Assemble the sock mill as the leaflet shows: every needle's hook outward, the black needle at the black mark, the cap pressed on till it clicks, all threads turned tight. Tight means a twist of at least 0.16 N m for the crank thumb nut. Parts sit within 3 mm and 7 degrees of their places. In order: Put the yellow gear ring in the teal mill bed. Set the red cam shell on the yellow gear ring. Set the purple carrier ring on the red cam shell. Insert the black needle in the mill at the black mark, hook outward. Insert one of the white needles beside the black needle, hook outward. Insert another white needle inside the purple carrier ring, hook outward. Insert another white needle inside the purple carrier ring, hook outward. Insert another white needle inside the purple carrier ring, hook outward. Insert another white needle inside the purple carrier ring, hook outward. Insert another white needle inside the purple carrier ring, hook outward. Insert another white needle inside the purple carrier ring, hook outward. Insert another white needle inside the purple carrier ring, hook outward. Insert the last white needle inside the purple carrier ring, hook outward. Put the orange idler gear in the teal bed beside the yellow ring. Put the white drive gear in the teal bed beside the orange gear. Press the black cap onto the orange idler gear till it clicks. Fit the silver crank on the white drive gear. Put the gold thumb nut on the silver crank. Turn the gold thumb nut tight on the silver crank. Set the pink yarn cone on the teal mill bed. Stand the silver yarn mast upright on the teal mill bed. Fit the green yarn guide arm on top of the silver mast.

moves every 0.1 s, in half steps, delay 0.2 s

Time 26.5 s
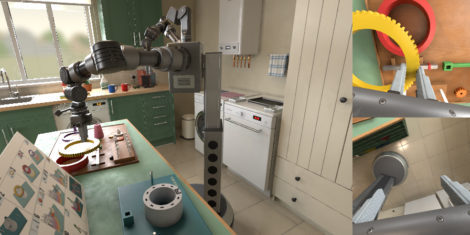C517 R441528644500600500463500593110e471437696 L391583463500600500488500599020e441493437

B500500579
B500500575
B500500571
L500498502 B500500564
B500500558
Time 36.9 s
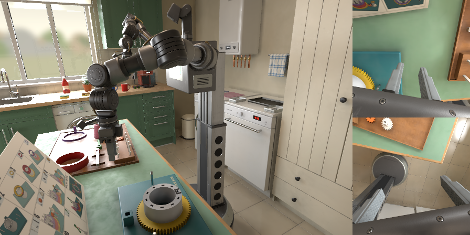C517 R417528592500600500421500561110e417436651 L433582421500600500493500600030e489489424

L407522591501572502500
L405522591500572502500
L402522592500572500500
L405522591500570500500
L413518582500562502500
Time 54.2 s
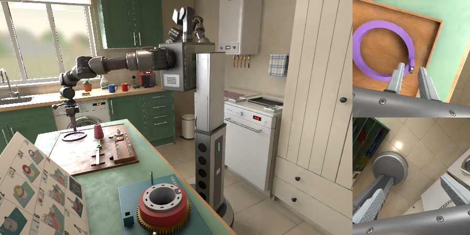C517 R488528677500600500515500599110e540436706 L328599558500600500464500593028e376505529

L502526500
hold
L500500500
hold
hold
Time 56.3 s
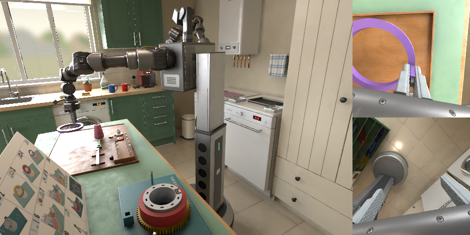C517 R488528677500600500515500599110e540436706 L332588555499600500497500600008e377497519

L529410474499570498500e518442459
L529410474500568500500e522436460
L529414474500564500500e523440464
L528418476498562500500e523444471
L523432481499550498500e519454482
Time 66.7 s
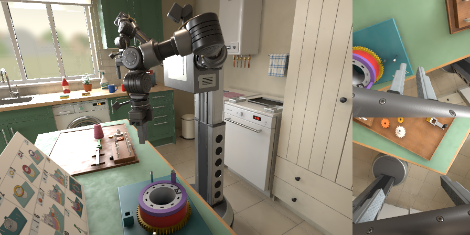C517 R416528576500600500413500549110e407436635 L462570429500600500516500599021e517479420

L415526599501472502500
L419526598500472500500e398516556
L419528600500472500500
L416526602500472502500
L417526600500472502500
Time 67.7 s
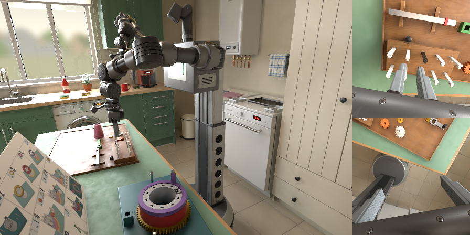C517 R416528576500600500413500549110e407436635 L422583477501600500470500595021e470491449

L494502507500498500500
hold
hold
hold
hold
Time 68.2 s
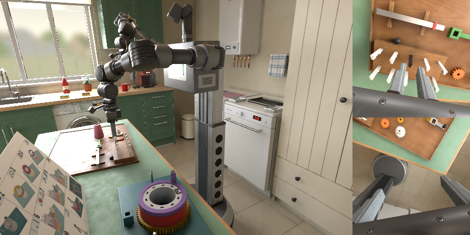C517 R416528576500600500413500549110e407436635 L417585482500600500465500594021e466493454

L502522500
L504544499502498500500
L504558499
L500552498500500500479
L500532500
hold
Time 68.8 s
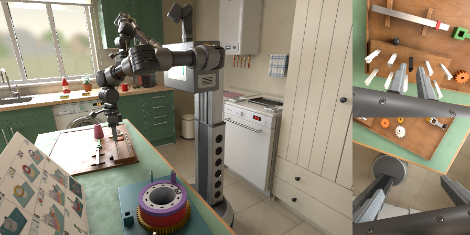C517 R416528576500600500413500549110e407436635 L418591482500600501464500593021e466498454

hold
hold
hold
hold
hold
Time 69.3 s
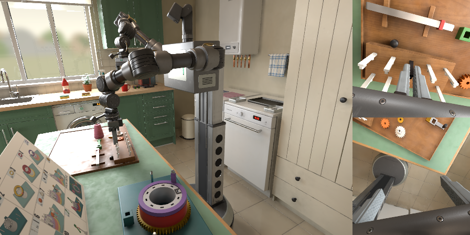C517 R416528576500600500413500549110e407436635 L418596482500600500465500594008e465500455

L500472500
L500442500
L503408497e510420492
L507394487e516404492
L520394459e532408477
L533414432
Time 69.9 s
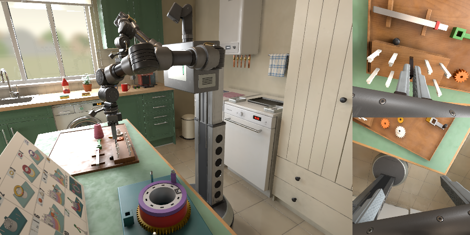C517 R416528576500600500413500549110e407436635 L418586482500600500465500594008e466493454

L545444406
L550474391
L554494383500500498500
L554500383
L555500388500500498500
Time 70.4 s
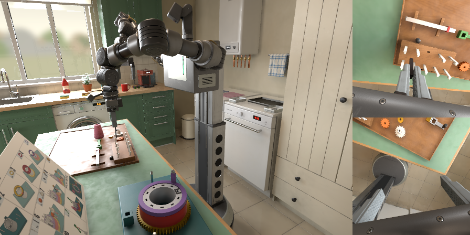C517 R416528576500600500413500549110e407436635 L426567464500600500465500594008e479478442

L559500389e568494454
L565502392
L572502394
L578502395
L581502400500500498500
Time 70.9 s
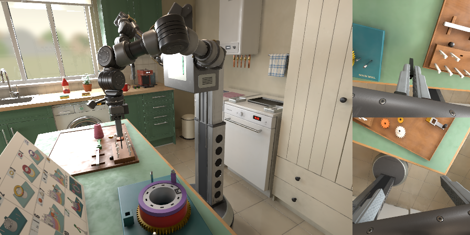C517 R416528576500600500413500549110e407436635 L440568436501600501465500594008e496477429

L584502405
L589502410
L592502415
L597502418499500498500
L599502421
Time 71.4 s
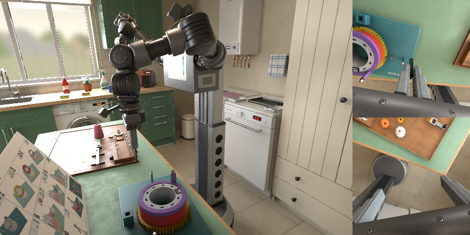C517 R416528576500600500413500549110e407436635 L460568411502600501465499594008e516478421

L599502421
L596508424
L591516429
L571528445500500498500
L546534463
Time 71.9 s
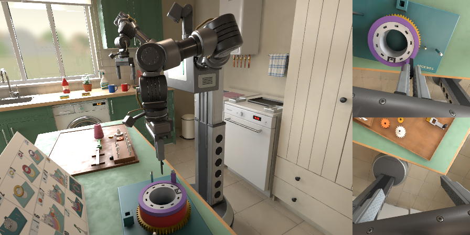C517 R416528576500600500413500549110e407436635 L485569391503600501465500594008e534481416

L520526484
hold
L500500500
hold
hold
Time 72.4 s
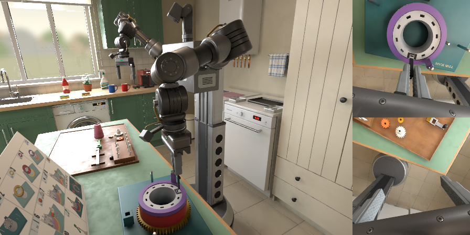C517 R416528576500600500413500549110e407436635 L495575382503600501465500594008e539485415

hold
hold
hold
hold
L498502501
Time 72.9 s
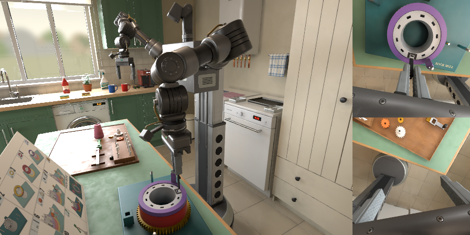C517 R416528576500600500413500549110e407436635 L495575382503600501465500594008e539485415

L496506501500502500500
L494510501
L496512499
L498512500
L500512500
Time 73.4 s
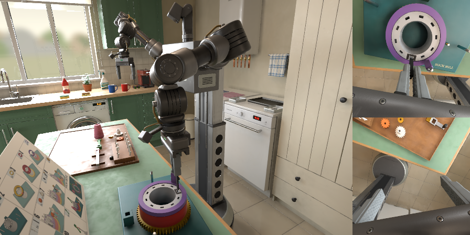C517 R416528576500600500413500549110e407436635 L494576383503600501466500594008e538485415

L500510502
L501512502
L500512500
L500514500
L500512500
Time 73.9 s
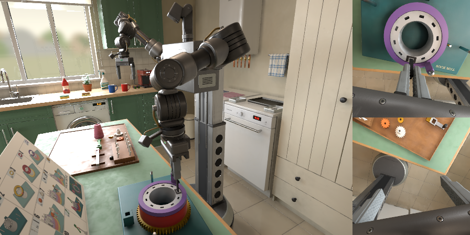C517 R416528576500600500413500549110e407436635 L494579383504600501466500594008e538487415

L500512500
L500510500
L500512500
L500512500
L500512500
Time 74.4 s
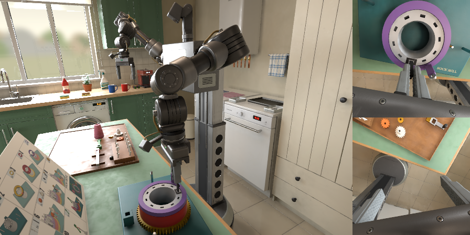C517 R416528576500600500413500549110e407436635 L494582382503600501466500594008e537488415

L500512500
L500512502
hold
hold
L500500500
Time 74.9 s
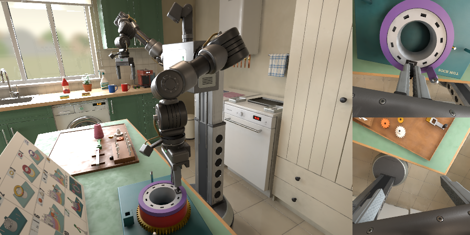C517 R416528576500600500413500549110e407436635 L494586383503600501466500594008e537490415

hold
hold
L500500500498500500510
L500500500498500500507
hold
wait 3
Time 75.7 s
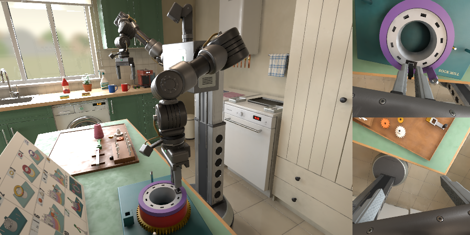C517 R416528576500600500413500549110e407436635 L494586383504600501466501594015e537490415

L500484500
L500458502
L487446520500500502500
L467452554
L447470584499500504506
L438488598499500504500
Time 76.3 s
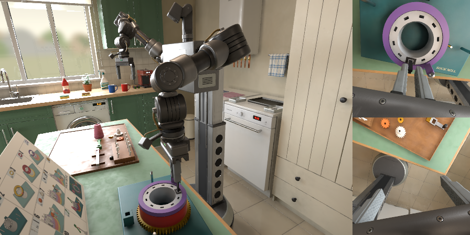C517 R416528576500600500413500549110e407436635 L494579384503600500466501594015e539487415

L434502604499500504500
L434510606499500504500
L434512606501500506500
L436510606501500506500
L434508606499500506500e436500510
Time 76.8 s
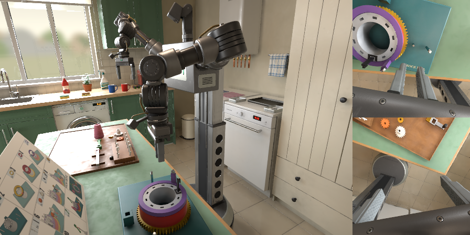C517 R416528576500600500413500549110e407436635 L479576407500600499466501594021e535486416

L434510608499500504500e427494514
L434510608501500504500
L434510606501500504500
L434510606499500506500
L434510606499500506500
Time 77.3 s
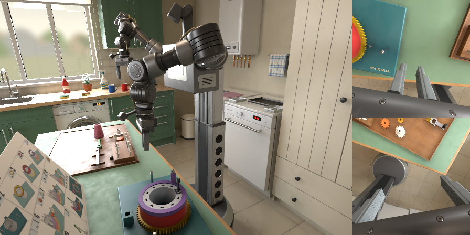C517 R416528576500600500413500549110e407436635 L463579434496600498466501594021e519486419

L436510604499500506500e406504542
L434508606499500506500e402502551
L434510606499500506500e405506556
L434510606e405510564
L440510599499500504500e413512566
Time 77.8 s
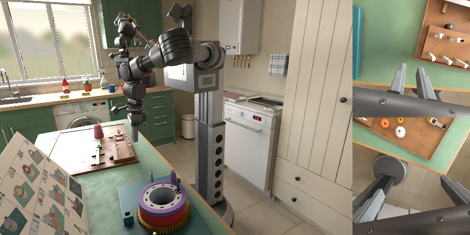C517 R416528576500600500413500549110e407436635 L446582460491600496465500594021e495487428

L447506584499500504500e428506561
L457504568499500506500
L470504548
L482502531
hold
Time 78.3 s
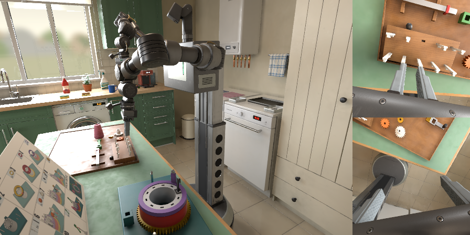C517 R416528576500600500413500549110e407436635 L432584483488599495465500594021e475489443

hold
hold
hold
L502522500
L502546499500498500500
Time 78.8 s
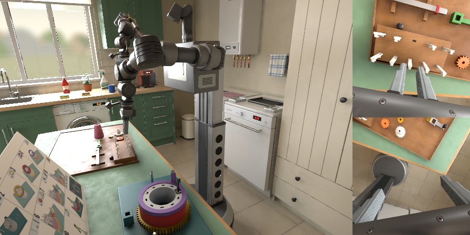C517 R416528576500600500413500549110e407436635 L430584486487599495465500594021e472490447

L502558499
L500552498500500500479
L500532500
hold
L502500500
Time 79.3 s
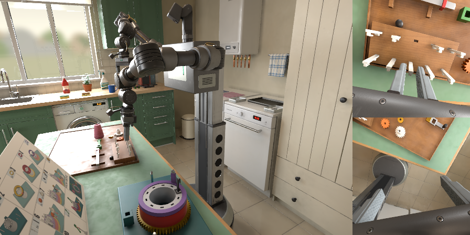C517 R416528576500600500413500549110e407436635 L430594486487599495465500594021e472497447

hold
hold
hold
L500472500
L502440499
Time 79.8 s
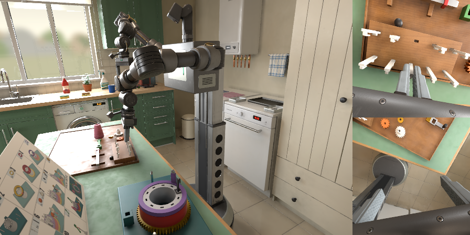C517 R416528576500600500413500549110e407436635 L430595486487599495465500594008e472498447

L507410489500498500500
L519400474500496500500
L536414443500490500500e558432454
L553436414500484498500e578448440
L562460395502482499500e594466432
